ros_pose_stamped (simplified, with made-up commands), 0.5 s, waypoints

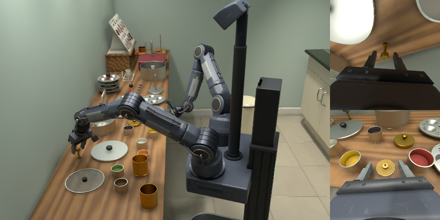R 468 -223 17, 76 42 -50, 49 -87 0, 76. L 718 184 55, 37 -10 -92, 27 96 0, 48. Base. Camera -226 1360 949, 33 -84 -43, -93 -35 -3
right_pose: {position: {x: 0.4678, y: -0.2233, z: 0.0173}, orientation: {x: -0.838, y: -0.218, z: -0.484, w: 0.126}}
right_gripper: {position: 0.0760}
left_pose: {position: {x: 0.7180, y: 0.1837, z: 0.0555}, orientation: {x: 0.134, y: 0.971, z: -0.026, w: 0.194}}
left_gripper: {position: 0.0477}
base: {forward: 0.0000, left: 0.0000, turn_left: 0.000}

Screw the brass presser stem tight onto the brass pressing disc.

right_pose: {position: {x: 0.4685, y: -0.2227, z: 0.0172}, orientation: {x: -0.838, y: -0.218, z: -0.484, w: 0.125}}
right_gripper: {position: 0.0450}
left_pose: {position: {x: 0.7177, y: 0.1839, z: 0.0556}, orientation: {x: 0.134, y: 0.971, z: -0.026, w: 0.194}}
left_gripper: {position: 0.0117}
base: {forward: 0.0002, left: -0.0001, turn_left: 0.000}
